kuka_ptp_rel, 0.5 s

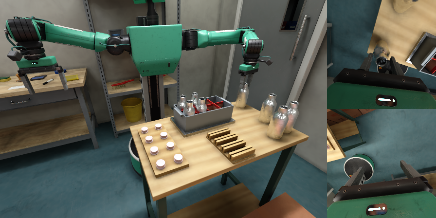R joints 5 105 -1 110 105 -89 19, 440 -535 257, 0 0 -100, 0 -100 0, 110. L joints 101 83 -105 121 -91 86 -128, 446 433 141, 0 0 -100, 25 -97 0, 52. Torso joints 585. Base. Camera 1134 -253 466, -85 23 -48, 29 96 -4

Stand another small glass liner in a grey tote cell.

L: PTP_REL {A1 -0.10, A2 -0.19, A3 0.13, A4 -0.17, A5 0.12, A6 0.12, A7 -0.27}
L: GRIP(22.4)
